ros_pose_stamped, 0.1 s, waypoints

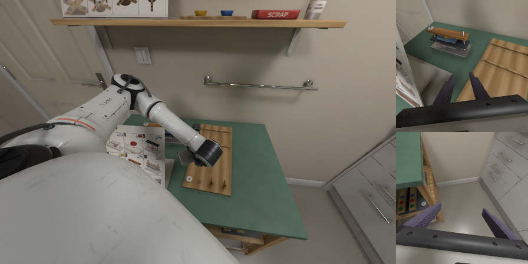R 395 -357 790, 70 12 -71, 17 -99 0, 128. L 392 355 895, 25 63 -73, 93 -36 0, 45. Base. Head 42 42. Camera 132 56 1377, 55 50 -67, 67 -74 0
right_pose: {position: {x: 0.3951, y: -0.3567, z: 0.7896}, orientation: {x: -0.921, y: -0.080, z: -0.381, w: 0.032}}
right_gripper: {position: 0.1280}
left_pose: {position: {x: 0.3916, y: 0.3551, z: 0.8953}, orientation: {x: -0.768, y: -0.526, z: -0.302, w: 0.206}}
left_gripper: {position: 0.0455}
base: {forward: 0.0000, left: 0.0000, turn_left: 0.000}
head: {pan: 0.734, tilt: 0.733}

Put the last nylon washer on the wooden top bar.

right_pose: {position: {x: 0.3953, y: -0.3567, z: 0.7900}, orientation: {x: -0.918, y: -0.081, z: -0.388, w: 0.030}}
left_pose: {position: {x: 0.3612, y: 0.3182, z: 0.8754}, orientation: {x: -0.798, y: -0.482, z: -0.310, w: 0.188}}
base: {forward: 0.0003, left: 0.0001, turn_left: 0.001}
head: {pan: 0.732, tilt: 0.733}
